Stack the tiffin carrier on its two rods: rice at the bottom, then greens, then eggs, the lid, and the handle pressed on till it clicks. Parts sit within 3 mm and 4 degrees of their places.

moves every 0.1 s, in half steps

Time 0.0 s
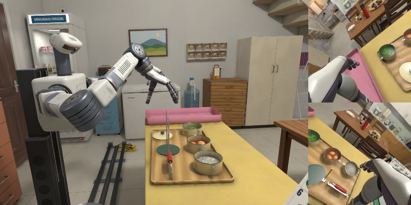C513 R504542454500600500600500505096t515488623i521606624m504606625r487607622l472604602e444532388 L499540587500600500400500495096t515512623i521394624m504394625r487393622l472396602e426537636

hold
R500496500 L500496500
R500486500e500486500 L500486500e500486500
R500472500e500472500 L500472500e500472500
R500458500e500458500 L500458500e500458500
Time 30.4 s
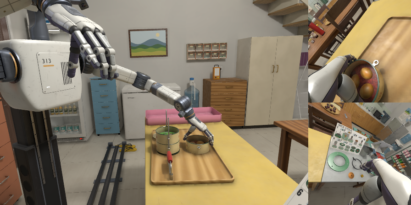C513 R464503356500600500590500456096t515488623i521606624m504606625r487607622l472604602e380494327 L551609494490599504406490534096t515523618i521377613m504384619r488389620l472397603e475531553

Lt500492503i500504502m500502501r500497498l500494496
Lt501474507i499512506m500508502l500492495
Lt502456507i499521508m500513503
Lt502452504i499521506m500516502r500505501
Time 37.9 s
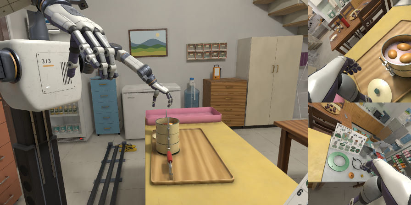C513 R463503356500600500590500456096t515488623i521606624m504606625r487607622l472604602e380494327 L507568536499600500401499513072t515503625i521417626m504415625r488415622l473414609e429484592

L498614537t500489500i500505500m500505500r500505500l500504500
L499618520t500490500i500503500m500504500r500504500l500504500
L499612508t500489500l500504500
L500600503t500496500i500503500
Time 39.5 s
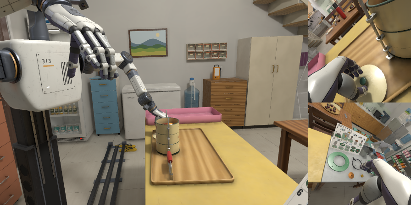C513 R464503356500600500590500456096t515488623i521606624m504606625r487607622l472604602e380494327 L506609541500600500401500511032t515477625i521429625m504430626r488428622l472427609e446500587

L500524500t500495500i500505500m500506500r500505500l500505500
Li500505500m500506500r500505500l500505500
Lt500495500i500505500m500506500r500505500l500505500
L499500498t500495500i500505500m500506500r500505500l500505500
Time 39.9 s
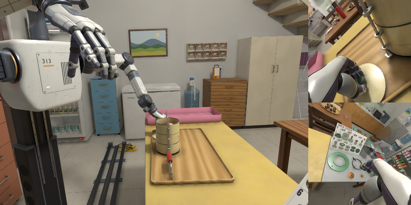C513 R464503356500600500590500456096t515488623i521606624m504606625r487607622l472604602e380494327 L506611541500600500401500511020t516471625i521435625m504438626r488435622l472433609e447501586

Lt500495500i500505500m500506500r500505500l500505500
Lt499500500i500505500m500501499r500505500l500505500
Lt500493498i500503499m500503498r500507500l500507500
Lt501482494i500507497m500506497
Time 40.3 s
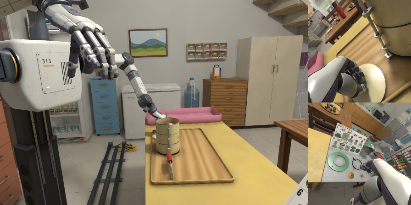C513 R464503356500600500590500456096t515488623i521606624m504606625r487607622l472604602e380494327 L506611541500600500401500511017t515470625i521438626m504439626r488442622l472440609e447501586

Lt503473490i499512495m501508497
Lt502479493i499510497m501507498
Lm501508497
Lt501481494
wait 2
L500484500
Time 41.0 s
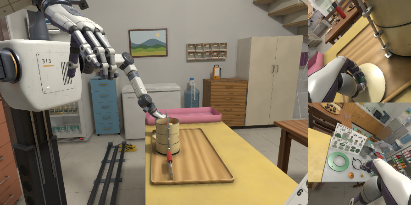C513 R464503356500600500590500456096t515488623i521606624m504606625r487607622l472604602e380494327 L506611541500600500401500511015t516468624i521437626m504439626r488444622l472442609e447501586

L500464500
L501436502
L500414500
L500394500t501479492i500513495e439456521
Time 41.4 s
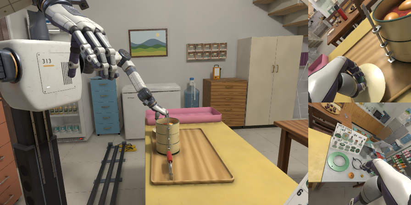C513 R464503356500600500590500456096t515488623i521606624m504606625r487607622l472604602e380494327 L506599541500600500401500511015t516468624i521437626m504439626r488444622l472442609e442496589

L500384500t502476491i500514495m500509496e436456518
L500380500t502473489i499516494m500510496e438452514
L500380500500500500500
L499382498
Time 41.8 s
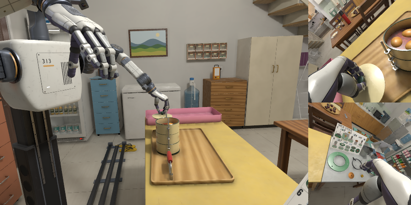C513 R464503356500600500590500456096t515488623i521606624m504606625r487607622l472604602e380494327 L506576541500600500401500510013t516467624i521438625m503439626r488444622l472442609e430487592

L500384494
L505390472
L506406447
L510430417
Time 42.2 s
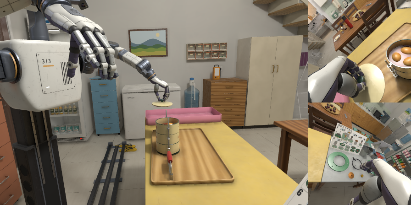C513 R463503356500600500590500456096t515488623i521606624m504606625r487607622l472604602e380494327 L507556534500600500401500511013t516467624i521438625m503439626r488444622l472442609e425481592

L514456397
L516480385
L518494384
L513506387t501475490m502511495
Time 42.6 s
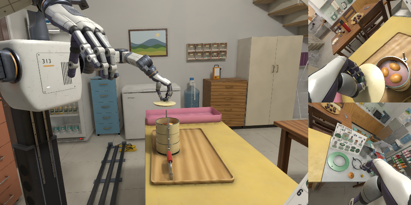C513 R464503356500600500590500456096t515488623i521606624m504606625r487607622l472604602e380494327 L510552513500600500401500511013t516467624i521438625m503439626r488444622l472442609e441492589

L512512399
L509514413
L509512428
L506510449
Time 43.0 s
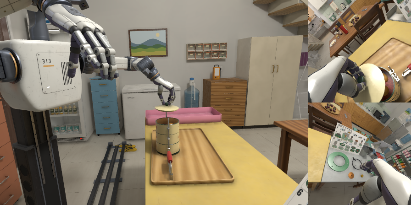C513 R464503356500600500590500456096t515488623i521606624m504606625r487607622l472604602e380494327 L511555497500600500401500510014t516467624i521438625m504439626r488444622l472442609e458505580

L504508468
L501504483
hold
hold
hold
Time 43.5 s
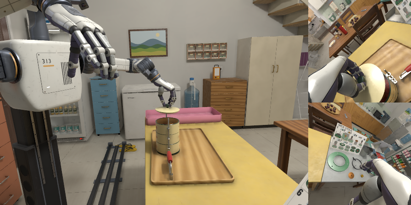C513 R464503356500600500590500456096t515488623i521606624m504606625r487607622l472604602e380494327 L512555494500600500401500510014t516467624i521438625m504439626r488444622l472442609e462509576

L498512501503500497500
L497526500506500495500
L496542498
L499550498
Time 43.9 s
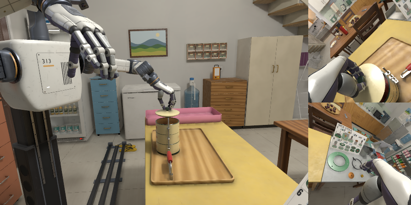C513 R464503356500600500590500456096t515488623i521606624m504606625r487607622l472604602e380494327 L511561494502600503401502510014t516467624i521438625m504439626r488444622l472442609e462510576

L498552501e500508497
L500544500e502504499
L500532500
L499522498
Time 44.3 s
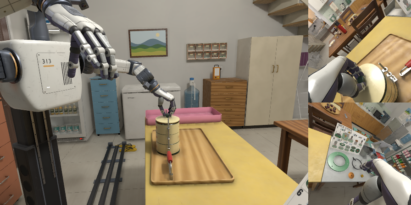C513 R464503356500600500590500456096t515488623i521606624m504606625r487607622l472604602e380494327 L511569494502600503401502510014t516467624i521438625m504439626r488444622l472442609e463512575

L499514498
L500510500
L500506500
hold
hold
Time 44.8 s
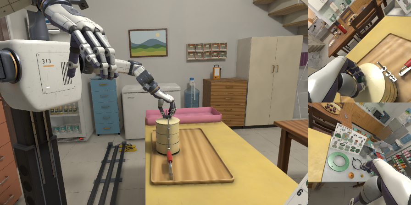C513 R463503356500600500590500456096t515488623i521606624m504606625r487607622l472604602e380494327 L511571494503600503401502510014t516467624i521438625m504439626r488444622l472442609e463512575

Lt500487496i500508498m500506498
Lt500499500i500501500m500501500
L501500502t500502500i500498500m500498500r500498500l500498500
L501498502t500504500i499496500m500496500r500495500l500495500
L501496502t500510499i499489499m501488499r500489500l499486500
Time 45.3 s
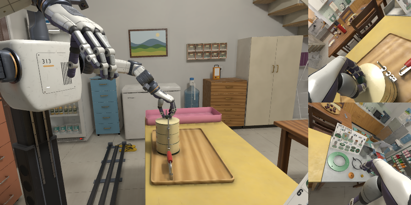C513 R464503356500600500590500456096t515488623i521606624m504606625r487607622l472604602e380494327 L511570494502600503401502510020t516471624i521435625m503436626r488441622l472439609e463512575

L502490499t500516500i500484500m501484499r500485500l500485501
L499478490t500511500i500490500m501489499l500488500
L499468477i500496500r500489500l501491499
L498474443498500501500i500501500
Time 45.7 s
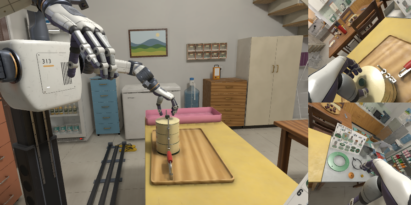C513 R463503356500600500590500456096t515488623i521606624m504606625r487607622l472604602e380494327 L511566491502600503401502510045t515483624i521423625m504423625r488425622l472423609e464513574

L500494412m500501500
L500520388498502501500l500499500
L502538384498502501500
L499554387e550562396
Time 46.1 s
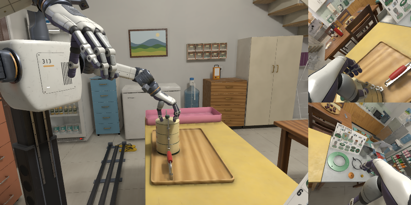C513 R464503356500600500590500456096t515488623i521606624m504606625r487607622l472604602e380494327 L511570471501600501401501511045t515483624i521423625m504424625r488423622l472421609e475524559

L499566392498500501500e539558399
L498574403498500501500
L499580413
L499580432498500501500
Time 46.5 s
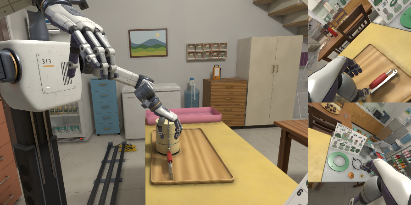C513 R464503356500600500590500456096t515488623i521606624m504606625r487607622l472604602e380494327 L511584452500600501401500511045t516483624i521423625m504424625r488423622l472421609e481535540

L499572453
L500558476
L498542489
L500524497
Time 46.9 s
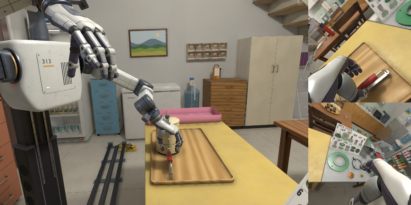C513 R464503356500600500590500456096t515488623i521606624m504606625r487607622l472604602e380494327 L511595447499600501401499511045t516483624i521423625m504424625r488423622l472421609e480541534

hold
hold
hold
hold
L500518500497502500500t499495500i500505500m500505500r500505500l500506500
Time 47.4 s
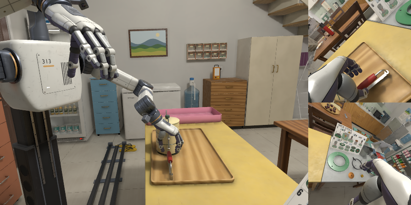C513 R464503356500600500590500456096t515488623i521606624m504606625r487607622l472604602e380494327 L511596447500600500401500511044t515483624i521424625m504424625r488423622l472421609e479542534

L500536500e496506501
L500544500t500495500i500505500r500505500l500506500
L500532500t500496500i500505500m500505500r500505500l500505500
L499518498t500496500i500505500m500505500r500505500l500505500
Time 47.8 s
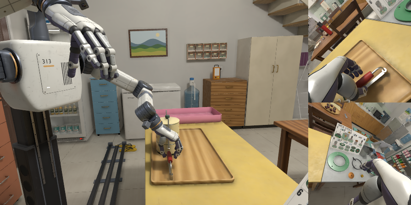C513 R464503356500600500590500456096t515488623i521606624m504606625r487607622l472604602e380494327 L511603447500600499401500512032t515477624i521430625m504430625r488430622l472429609e478543534

Lt500496500i500505500r500505500l500505500
Lt500496500i500505500m500505500r500505500l500505500
Lt500496500i500505500m500505500r500505500l500505500
Lt500496500i500505500r500505500l500505500
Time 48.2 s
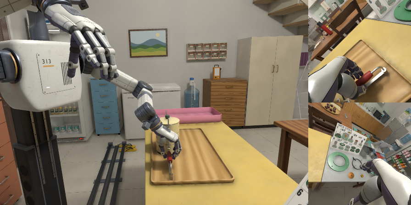C513 R464503356500600500590500456096t515488623i521606624m504606625r487607622l472604602e380494327 L511603447500600499401500512021t515473624i521436626m504437625r488436622l472436609e478544533

Lt500496500i500505500m500505500r500505500l500505500
Lt500501500i500501500m500505500r500505500l500505500
Lt500501500r500505500l500505500
L500502500t500493499i500505499m500500499r500505500
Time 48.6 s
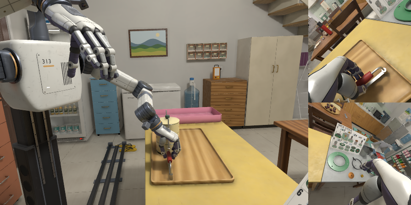C513 R464503356500600500590500456096t515488623i521606624m504606625r487607622l472604602e380494327 L511603447500600499401500512020t515474625i521438626m504441626r488442622l472442609e478544533

Lt501481495i500510497m500502498
Lt503472490i500515495m500504497
Lt503470489i499516494m500507498r500505498
Li499517493m500507497l500501500
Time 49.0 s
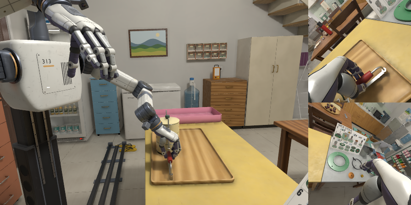C513 R463503356500600500590500456096t515488623i521606624m504606625r487607622l472604602e380494327 L511603447500600499401500512016t515470624i521439626m504440625r487443622l472443609e478544533

Lt502472489r501506497
hold
L500492500i499517494r501505498
L500476500
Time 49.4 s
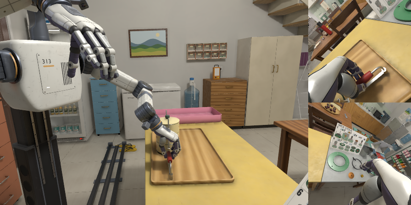C513 R464503356500600500590500456096t515488623i521606624m504606625r487607622l472604602e380494327 L511602447500600499401500512015t516470624i521439626m504440625r488444622l472444609e478544533

L502448499
L500418500
L501394502e521460506
L501382502e524452503
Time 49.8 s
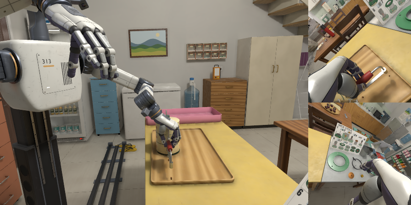C513 R464503356500600500590500456096t515488623i521606624m504606625r487607622l472604602e380494327 L511586447500600499401500512015t516470624i521438626m504440625r488444622l472444609e480539535

L500378500e524452497
L500378500e523454493
L500376500e523452490
L500376503e523450490
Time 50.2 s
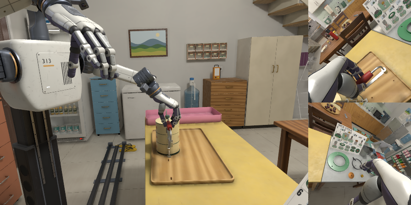C513 R464503356500600500590500456096t515488623i521606624m504606625r487607622l472604602e380494327 L511563447500600499401500512015t516470624i521438626m504440625r488444622l472444609e485530534

L501378513e520448496
L501384531
L502400557
L503424585
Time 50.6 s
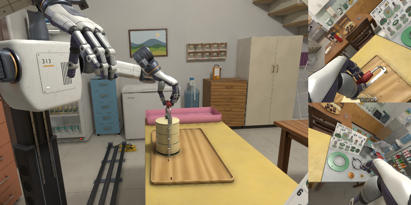C513 R464503356500600500590500456096t515488623i521606624m504606625r487607622l472604602e380494327 L511542455500600499401500512015t516470624i521438626m504440625r488444622l472444609e488520536

L503458606
L503488619
L502510621
L501524613
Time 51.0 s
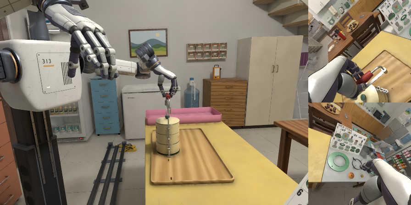C513 R464503356500600500590500456096t515488623i521606624m504606625r487607622l472604602e380494327 L512540477500600499401500512015t516470624i521438626m504440625r488444622l472444609e479516557

L501530598
L502530581t501473490i499518493m500506498
L503524561
L501518541
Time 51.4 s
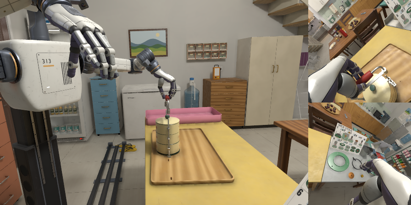C513 R463503356500600500590500456096t515488623i521606624m504606625r487607622l472604602e380494327 L512545492500600499401500512015t516470624i521438626m504440625r488444622l472444609e465510574

L501512523
hold
hold
L500500500
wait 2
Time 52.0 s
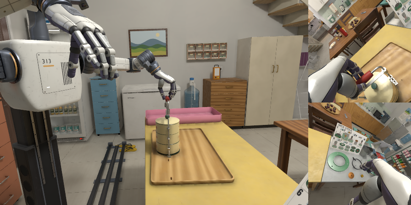C513 R464503356500600500590500456096t515488623i521606624m504606625r487607622l472604602e380494327 L512546494500600499401500512015t516470624i521439626m504440625r488444622l472444609e462508576

L499508498502500499500
L497518497503502497500
L497522497t500473489
L500518500
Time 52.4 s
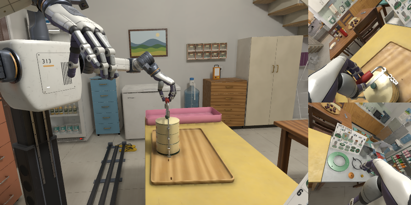C513 R464503356500600500590500456096t515488623i521606624m504606625r487607622l472604602e380494327 L512549493501600501401501513015t516470624i521439626m504440625r488444622l472444609e462509576

L500516500
L500518500
L500520500
L500518500
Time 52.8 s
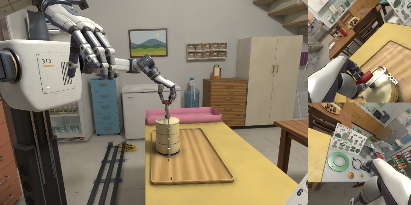C513 R464503356500600500590500456096t515488623i521606624m504606625r487607622l472604602e380494327 L512552493501600501401501513015t515470624i521439626m504440625r488444622l472444609e462510576

L500516500
L500512500
hold
L500502500
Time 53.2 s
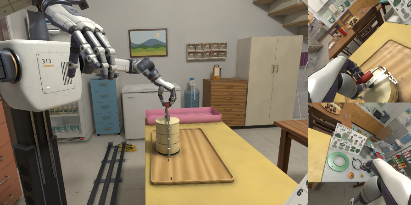C513 R464503356500600500590500456096t515488623i521606624m504606625r487607622l472604602e380494327 L512555493501600501401501513015t515470624i521439626m504440625r488444622l472444609e462510576

hold
hold
L500500500t502461481i498525488m501510495r501506497
L500502500t504456476i498529486m501512494r501507497
L500504500t504454474i497530485m501514494l500501500
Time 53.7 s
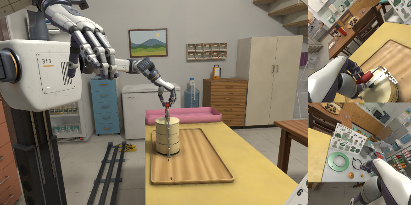C513 R464503356500600500590500456096t515488623i521606624m504606625r487607622l472604602e380494327 L512555493501600501401501513015t516470624i523439626m505441625r488444621l472444609e462510576

L500506500t504453474i497530485
L500510500
L500514500
L500520500
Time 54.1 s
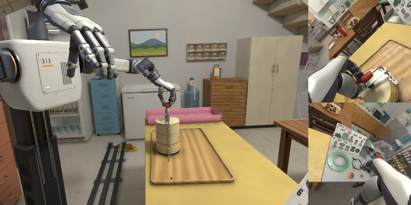C513 R463503356500600500590500456096t515488623i521606624m504606625r487607622l472604602e380494327 L512555493502600500401502513014t515469624i520439625m505441625r488444621l472445609e462510576

L501526502
L500530503
L500534503t507453473i499529487r500506498
L501534502
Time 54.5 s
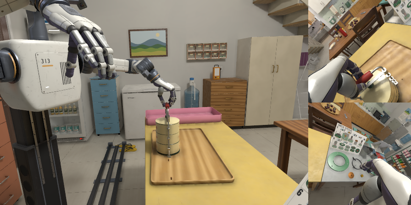C513 R463503356500600500590500456096t515488623i521606624m504606625r487607622l472604602e380494327 L512556493503600500401503513014t515469624i520439626m505441625r488444621l472445609e462510577

hold
hold
hold
L501522502
L501512502
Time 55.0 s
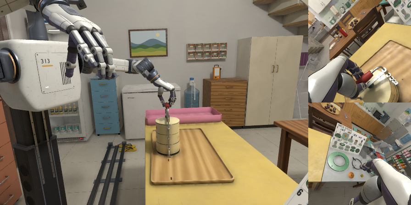C513 R462503356500600500590500456096t515488623i521606624m504606625r487607622l472604602e380494327 L512555493503600500401503513014t516469624i522439626m505441625r487444622l472445609e462510577

L501504502e502492499
L500498500
L500496500
L500494500
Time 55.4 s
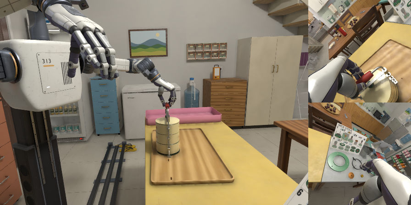C513 R464503356500600500590500456096t515488623i521606624m504606625r487607622l472604602e380494327 L512555493501600501401501513014t516469624i522439626m505441625r487444622l472445609e462509576

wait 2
L500498500t504463484i498522491m500511495r501505498
L500502500t501486496i499508497m500504498r500501499
Lt500501500i500499500m500499500r500499500l500499500
Lt500503500i501497500m500497500r500496500l500496500
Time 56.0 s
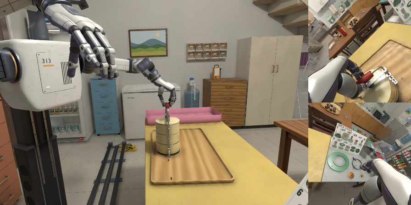C513 R463503356500600500590500456096t515488623i521606624m504606625r487607622l472604602e380493327 L512555493501600501401501513018t516472625i521438626m505439626r487443621l472444609e462509577

Lt500504499i501495500m500495500r500495500l500494500
Lt500513499i500484499m500487499r500485500l500479500
Lt499521499i499477499m499479500r500474500l500474501
Lt499517500i499483499m499481500l500481500
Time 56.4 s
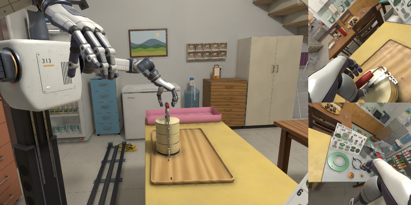C513 R464503356500600500590500456096t515488623i521606624m504606625r487607622l472604602e380494327 L512555493501600501401501513051t516487624i521419626m505423625r487424622l472421610e462509577

Lt499509500l501491499
L500498500t500501501i500499500l501495499
L500486500
L499468498t500499500
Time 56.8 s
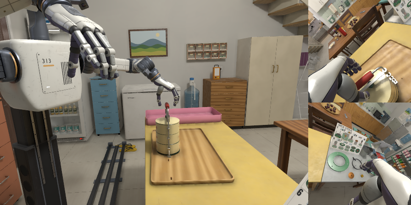C513 R464503356500600500590500456096t515488623i521606624m504606625r487607622l472604602e380494327 L512554493501600501401501513060t515491625i521415625m504416625r487415621l473413609e462509576

L496440498
L489418499
L472404498
L455404497
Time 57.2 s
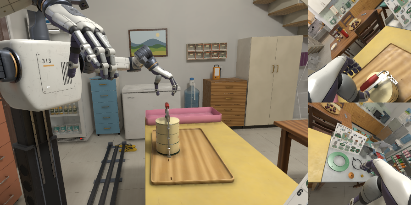C513 R464503356500600500590500456096t515488623i521606624m504606625r487607622l472604602e380494327 L509538493501600500401501513060t515491624i521415625m504416625r487415621l473413609e463507576

L439414495
L434428497
L439444497
L451458498
